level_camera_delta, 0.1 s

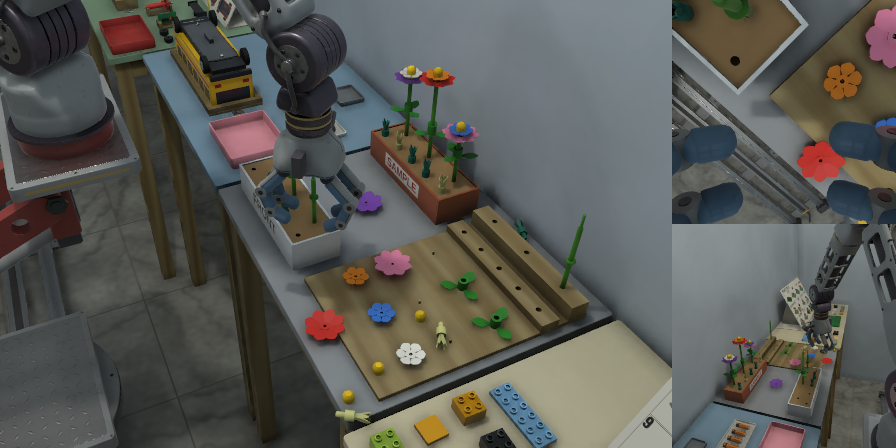R -35 603 734, 0 100 -4, 96 -1 -29, 47, tips 18 -32 131, 18 32 131, -18 32 131, -18 -32 131. Base. Camera 734, 0 64 77, 100 0 0

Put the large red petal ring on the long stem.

R510538453503501500501t500500501i500500500m500499500r500500500
